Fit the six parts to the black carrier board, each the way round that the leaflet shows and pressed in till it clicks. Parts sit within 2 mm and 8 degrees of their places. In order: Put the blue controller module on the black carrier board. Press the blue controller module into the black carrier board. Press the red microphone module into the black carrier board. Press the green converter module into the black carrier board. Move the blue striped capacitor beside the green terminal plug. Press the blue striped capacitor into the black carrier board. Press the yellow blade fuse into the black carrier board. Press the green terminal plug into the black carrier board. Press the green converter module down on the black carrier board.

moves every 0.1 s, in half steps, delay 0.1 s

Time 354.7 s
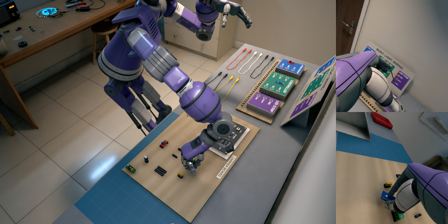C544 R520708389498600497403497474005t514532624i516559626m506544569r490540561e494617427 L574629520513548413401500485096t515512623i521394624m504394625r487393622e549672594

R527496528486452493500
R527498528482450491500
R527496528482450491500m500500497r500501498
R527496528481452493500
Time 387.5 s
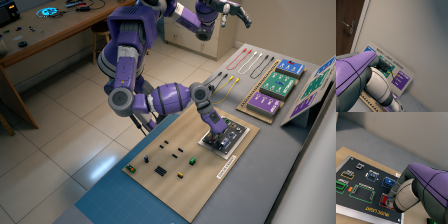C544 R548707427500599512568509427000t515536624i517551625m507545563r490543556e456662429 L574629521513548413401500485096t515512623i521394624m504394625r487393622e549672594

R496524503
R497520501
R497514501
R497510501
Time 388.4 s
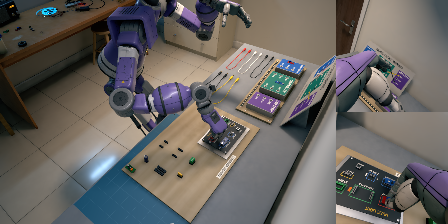C544 R548707426499599513568511427000t515535624i517550625m507545563r490543556e456662429 L574629520513548413401500485096t515512623i521394624m504394625r487393622e549672594

Rt500506499i501496499
Rt500503499i500498499m500500501r500500501
R500500500t500501500i500499500m500500501r500500501
Rt500499500i500500499m500500499r500500499
R500500500t500499500i500501500m500500499r500500499
Rt501498500i500502500
Rt501497500i500502500
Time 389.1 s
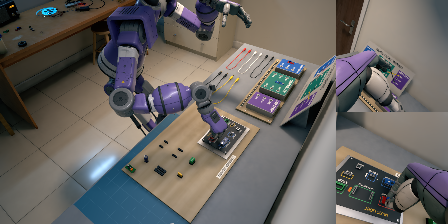C544 R548706426498599513568511427000t515534624i517552625m507545563r490543556e456662429 L574629520513548413401500485096t515512623i521394624m504394625r487393622e549672594

Rt500494500i499507500m500500502r500499502
Rt500493500i499510500r500499505
Rt500495500i499510500m500499507r500498508
Rt500499500m500497506r500498507
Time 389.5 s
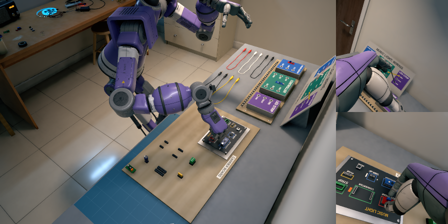C544 R548706426499599513568511427010t515528624i516559625m507545564r490542559e456662429 L574629520513548413401500485096t515512623i521394624m504394625r487393622e549672594

R500498500t500502500i499503500m499499507r500499505
R498486499t500503500m499500505
R493474497500504500500r500500502e493480490
R468478489494516499500m500500502
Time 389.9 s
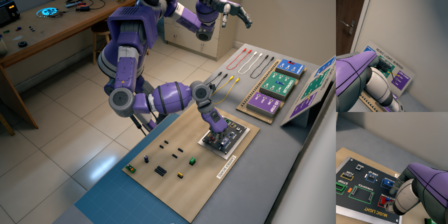C544 R547704426499599513567510427010t515529624i515564625m506543572r490540565e456661429 L574629520513548413401500485096t515512623i521394624m504394625r487393622e549672594

R440488478486530498500
R418496472478540494500m500500501
R406500469474546490500e428480508
R403504468471548486500e421512527
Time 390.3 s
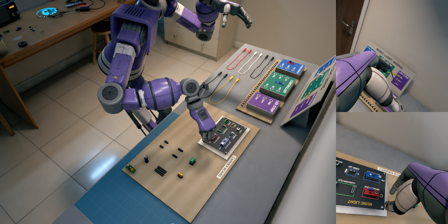C544 R534702421504600501549499413009t515529624i515564625m506543574r490540566e447654427 L574629520513548413401500485096t515512623i521394624m504394625r487393622e549672594

R402504465472548485500e421534542
R398504463476550484500e421538551
R398504463483550485500e424536557
R401502462491548487500e433530557
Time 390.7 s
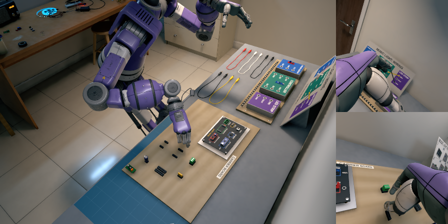C544 R513702413512597480514479403009t515529624i515564625m506543574r490540566e430658435 L574629520513548413401500485096t515512623i521394624m504394625r487393622e549672594

R402504460498548490500e443526555
R402504460507548494500e455522549
R402500460512548497500e470514541
R404500459519548502500e480512528
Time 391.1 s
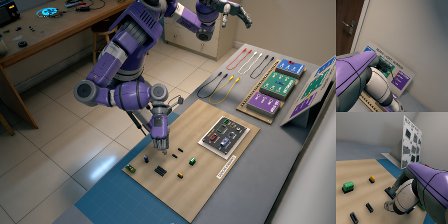C544 R492702405512597477479480404009t515529624i515564625m506543574r490540566e418664447 L574629520513548413401500485096t515512623i521394624m504394625r487393622e549672594

R407502458522548506500e492510516
R409502459523548508500e500506504
R414502462522544510500e504502497
R425504467516538508500e504500497
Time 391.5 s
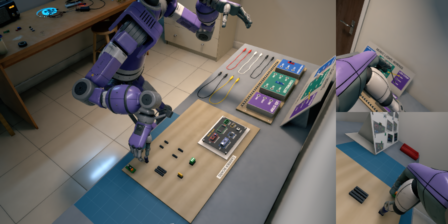C544 R472703396502600490447493416009t515529624i515564625m506543574r490540566e415666451 L574629520513548413401500485096t515512623i521394624m504394625r487393622e549672594

R439508474508530506500
R461516484505520504500
R482522491501510503500
R495516497
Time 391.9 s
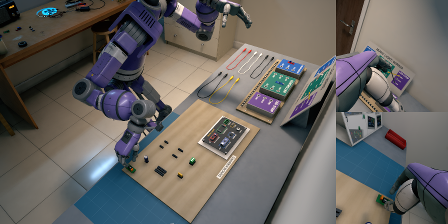C544 R461705392498600497432496427009t515529624i515564625m506543574r490540566e415666451 L574629520513548413401500485096t515512623i521394624m504394625r487393622e549672594

R500506500
hold
hold
R500506500
R498514499
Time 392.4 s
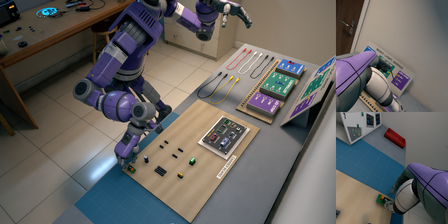C544 R460707392497600497431496427009t515529624i515564625m506543574r490540566e415667452 L574629520513548413401500485096t515512623i521394624m504394625r487393622e549672594

R498520499
R500520500
R500516500
R500512500
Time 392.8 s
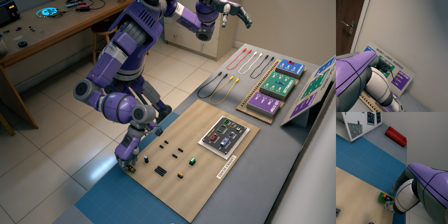C544 R460710392497600497431496427009t515529624i515564625m506543574r490540566e415668452 L574629520513548413401500485096t515512623i521394624m504394625r487393622e549672594

R500506500
hold
hold
Rt500505500i501496500
hold
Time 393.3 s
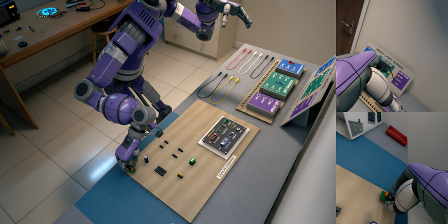C544 R460712392497600497431496427009t515529624i515564625m506543574r490540566e415668453 L574629520513548413401500485096t515512623i521394624m504394625r487393622e549672594

Ri500496500
Rt500504500i500496500
Rt500504500i500496500
Rt500505500i500501500
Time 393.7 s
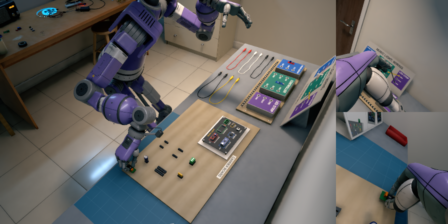C544 R460712392497600497431496427003t515534624i516560625m506543574r490540566e415668453 L574629520513548413401500485096t515512623i521394624m504394625r487393622e549672594

Rt500506500i500501500
Rt500504499i501495499
R500502500t500507497i501489497m500500497r500500497
Rt501508496i502486496
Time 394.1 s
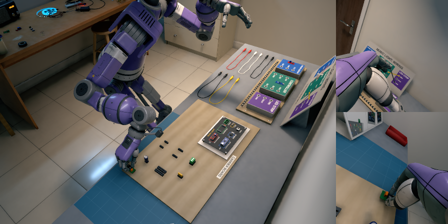C544 R460712392497600497431496427001t515537625i516562626m506544574r490540566e415668453 L574629521513548413401500485096t515512623i521394624m504394625r487393622e549672594

R500494500i502488496m500500497r500500497
R500480500t501511497m500500497r500500497
R504462502500498500500m500500497r500500497
R507444503500496500500i501490497m500500497e498482486
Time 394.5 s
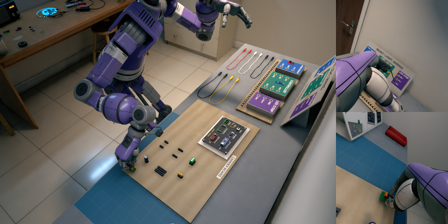C544 R460710392497600497431496427000t515536624i516558625m506544571r490540563e415668453 L574629520513548413401500485096t515512623i521394624m504394625r487393622e549672594

R529446514496486498500m500500497r500500497
R562468533491470496500
R584488546487460494500m500500497r500501497
R592498550484456492500
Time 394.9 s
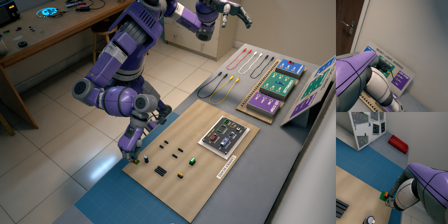C544 R467700395499600493440494420000t515536625i516558626m506544567r490540559e415666451 L574629520513548413401500485096t515512623i521394624m504394625r487393622e549672594

R590500549482454491500m500500497r500501498e501492494
R592500550481454493500e506486483
R593498551482454496500e517486473
R592496550483456499500m500501498r500502499e530488465
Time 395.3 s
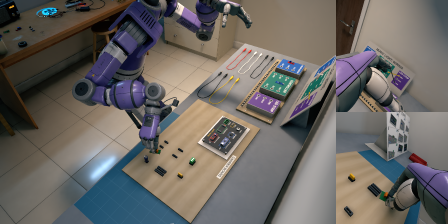C544 R487700405508598481469485406000t515536625i516558626m506544564r490541557e416664449 L574629520513548413401500485096t515512623i521394624m504394625r487393622e549672594

R590496549487456500500e539484459
R591496547491456505500e552480451
R593496546497456507500e565478447
R593498546499456511500
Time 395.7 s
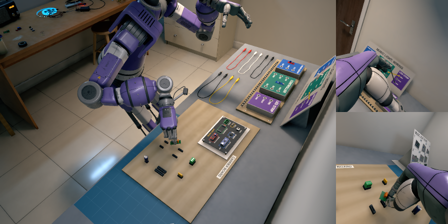C544 R507699416514596475501474403001t515536625i516558626m506545563r490543556e425661439 L574629520513548413401500485096t515512623i521394624m504394625r487393622e549672594

R593498546505456513500
R594494544508456515500
R594494544512456517500
R595494542515456516500
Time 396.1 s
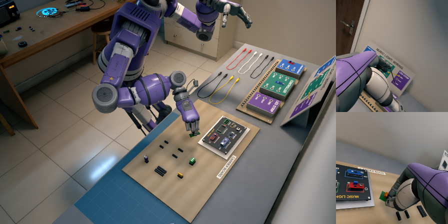C544 R527698426512597480534477409001t515536625i516558626m506545562r490543556e442656429 L574629520513548413401500485096t515512623i521394624m504394625r487393622e549672594

R597494543516454514500
R594496544515454511500
R582500541514460509500
R564510532509470504500
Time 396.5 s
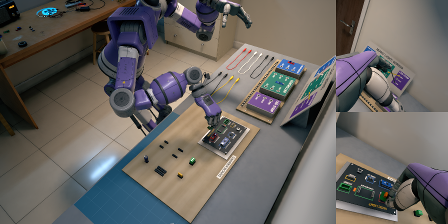C544 R546697435505600492564491423001t515536625i516558626m506545562r490543556e458663429 L574629520513548413401500485096t515512623i521394624m504394625r487393622e549672594

R541520521506480501500
R518528509
R504524502
R500512500500500500500
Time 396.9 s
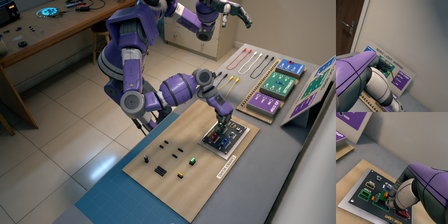C544 R555701440503600497575496434001t515536625i516558626m506545562r490543556e465667432 L574629520513548413401500485096t515512623i521394624m504394625r487393622e549672594

hold
hold
Rt502511496
R500502500
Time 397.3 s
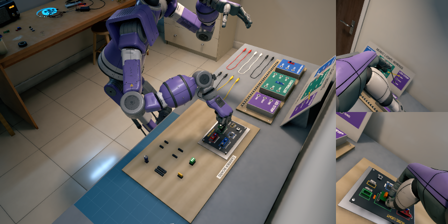C544 R555702440503600497575496434001t515536625i516558626m506545562r490543556e465668432 L574629520513548413401500485096t515512623i521394624m504394625r487393622e549672594

R500506496504502502500
R500508496505502503500
R501508498
R500508500
